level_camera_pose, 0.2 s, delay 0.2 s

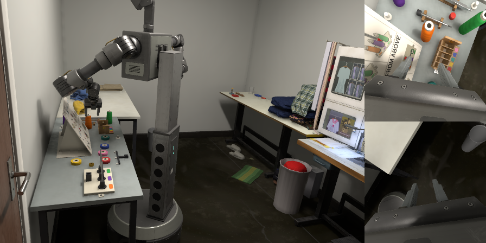R -96 566 2472, -44 87 23, 47 0 88, 38. L -569 603 1832, -18 91 37, 90 0 44, 67. Base. Camera 750, 3 31 95, 100 -9 0
R476641868456587523547500588038 L358651708482591537590500544067 B500500500

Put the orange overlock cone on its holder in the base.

L347653725490592538597500525068
